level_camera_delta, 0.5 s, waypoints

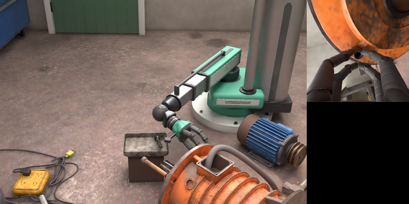R 189 887 1143, 67 19 -72, 3 96 28, 16, tips 20 -15 146, 18 16 146, -18 5 143, -18 -6 143. Camera 1184, 0 51 86, 100 1 0

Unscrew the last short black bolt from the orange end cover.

R503501503499499501514t499491500i500508500m500513502r500488502
